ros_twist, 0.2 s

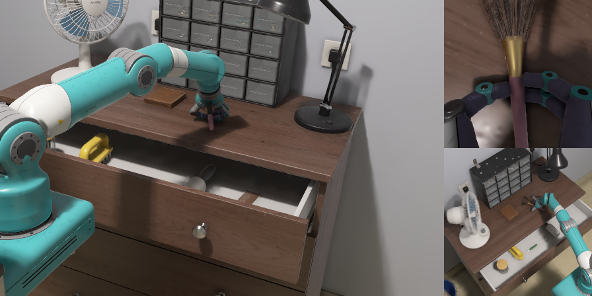R 715 -123 856, 55 13 -83, 38 -92 11, 8, tips 0 -13 107, 10 10 109, -10 10 109. Camera -600 -616 1463, 85 29 -44, 36 -93 8

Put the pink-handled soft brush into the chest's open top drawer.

twist: {linear: {x: -0.016, y: 0.010, z: 0.077}, angular: {x: 0.00, y: 0.00, z: 0.00}}
gripper: {position: 0.000}
thumb: {thumb_x: 0.000, thumb_y: 0.000, thumb_z: 0.000}
index: {index_x: 0.000, index_y: 0.000, index_z: 0.000}
middle: {middle_x: 0.000, middle_y: 0.000, middle_z: 0.000}
